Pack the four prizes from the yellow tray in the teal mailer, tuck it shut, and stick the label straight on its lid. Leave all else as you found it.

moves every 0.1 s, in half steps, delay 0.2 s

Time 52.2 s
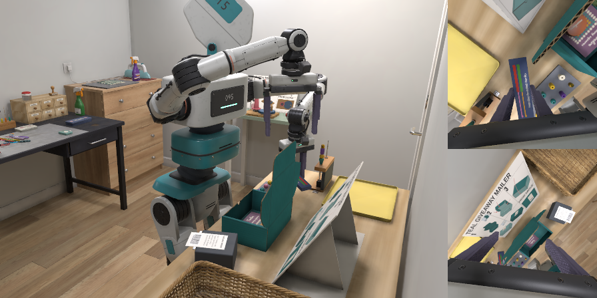C519 R550580516505600500400505495128e478537498 L571650596509599512405512473042e600564652

L382486457497546501500
L395484430497544505500
L417482401499542511500
L440484384498538512500e453500414
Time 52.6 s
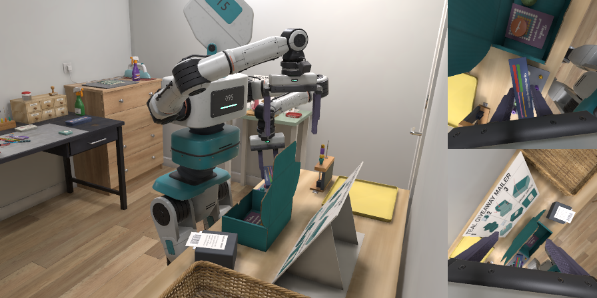C519 R550580516505600500400505495128e478537498 L545647590513599505401513506042e596563633

L455488373498534512500
L464492369496532512500
L471504380496528512500
L478520397494522511500
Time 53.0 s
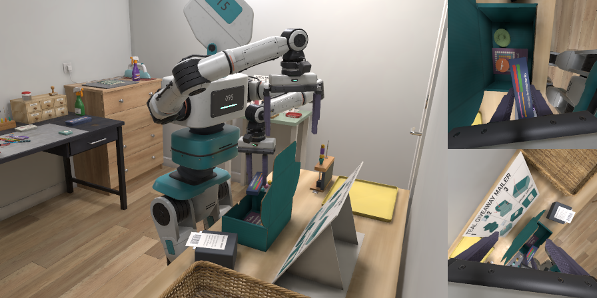C519 R550580516505600500400505495128e478537498 L532644565506600503406505533042e586563613

L486542433494514506500
L495560468496508503500
L499576488e490538490
L500584496e492536494
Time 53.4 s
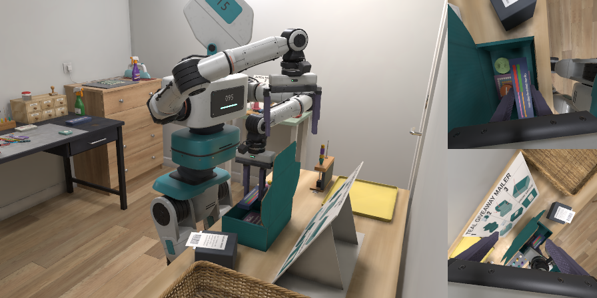C519 R550580516505600500400505495128e478537498 L528650547500600501411500546042e578570602

L501572498e495534497
L500554500
L500536500
L500526500500500500511
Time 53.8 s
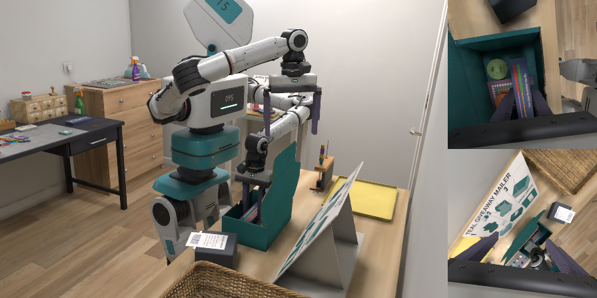C519 R550580516505600500400505495128e478537498 L528666546500600500412500547042e576578600

L500514500
hold
hold
hold
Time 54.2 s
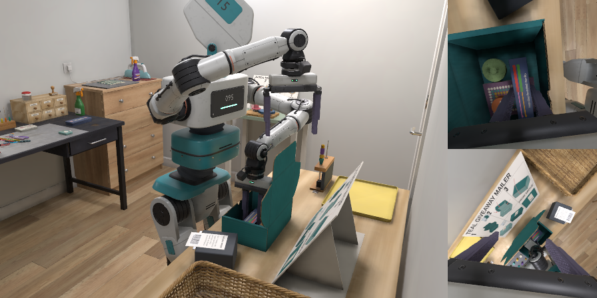C519 R550580516505600500400505495128e478537498 L528671546500600500412500547042e575582600

hold
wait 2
L500472500
L501442503
L501414507
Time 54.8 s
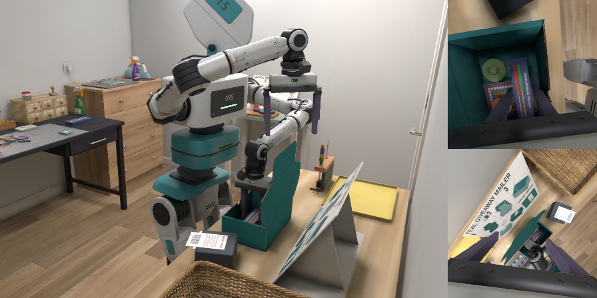C519 R550580516505600500400505495128e478537498 L528670546500600500412500547053e575582600

Re500500500 L502396513502502501500e516440513
L505388525504506502500e517438518
L509392539504508502500e522442527
L514410555504510505500e530454541
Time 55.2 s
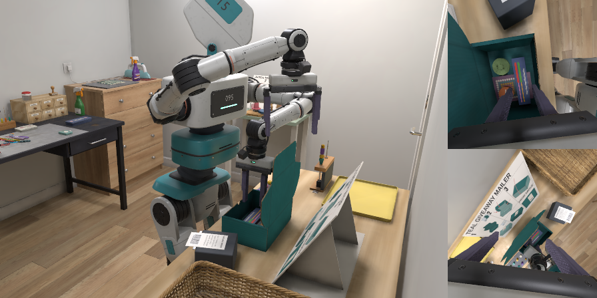C519 R550580516505600500400505495128e478537498 L528650548499600500412499548053e578572602

L518426569508512506500
L531432578507510508500
L545432581507508508500
L557432576507504508500
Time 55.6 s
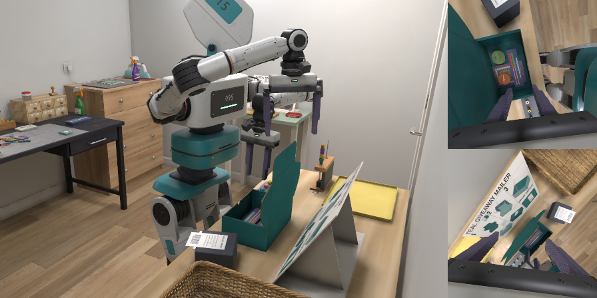C519 R550580516505600500400505495128e478537498 L531631561496600503416495555053e585562611

L561436564506500510500
L553448549505498507500
L539464532504498505500e513486548
L521482516
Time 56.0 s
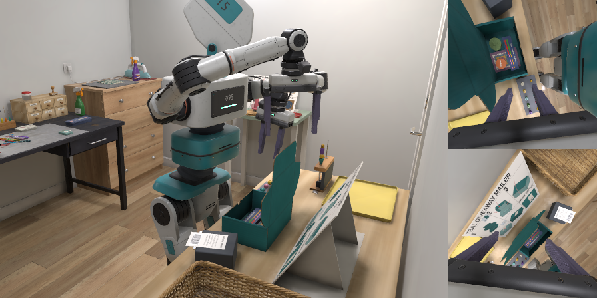C519 R550580516505600500400505495128e478537498 L543616576490599506418488556053e594558630

L508494506
L502500501
hold
hold
hold
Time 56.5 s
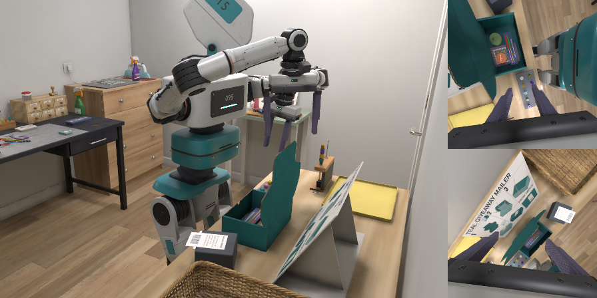C519 R550580516505600500400505495128e478537498 L547613579488599507418486555053e596556637

B500500502
B499500508
B498500518
B497500527
B497500536
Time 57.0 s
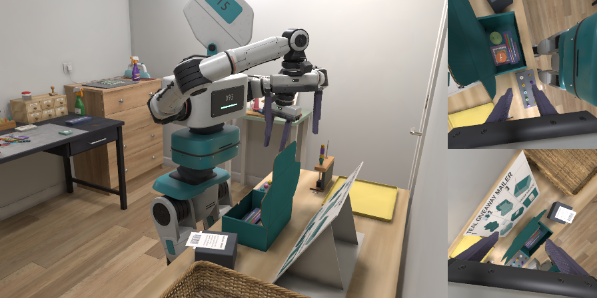C519 R552580518505600500400505493128e479537498 L548613580488599507417486554053e596556638

R502500501 B496500544
B495500552
R501500503 L501500503 B494500558
B494499564
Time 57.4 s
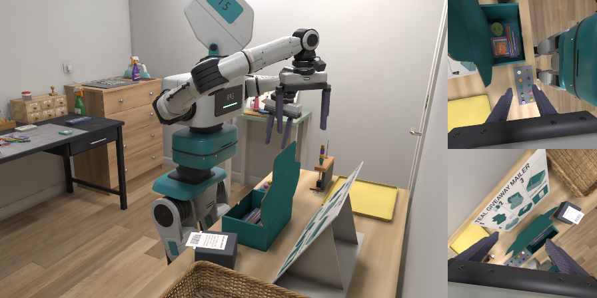C519 R562580528505600501402505481128e490537500 L550613590487599506411486544053e591556651

B494499570
B493499574
R502500501 B493500577
B492500579
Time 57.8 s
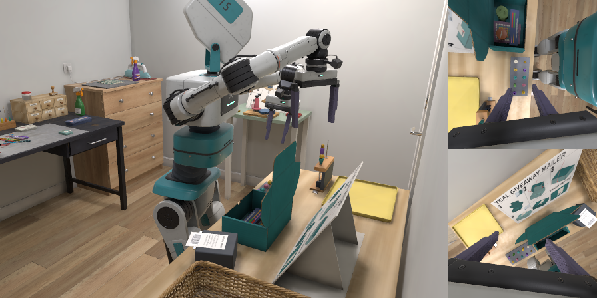C519 R575580549505600502408505462128e510537507 L552613607486599503404486525053e580556674

B492500581
B492499581
B493499580
B493499577
